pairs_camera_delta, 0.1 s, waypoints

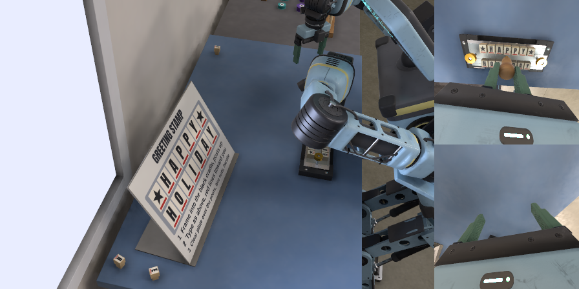R 324 -317 1637, -3 73 69, 86 -34 39, 100. L 324 -65 1407, -2 72 69, 37 -64 67, 30. Base. Camera 1033, 2 -72 -69

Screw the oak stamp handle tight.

R: position x=+0 y=+0 z=+1 rotation rx=+0.0 ry=+0.1 rz=-0.1 | L: position x=+0 y=-1 z=+0 rotation rx=-1.3 ry=+39.5 rz=+38.2 grip=-11 | base forward=+0 left=+1 turn_left=+0.0
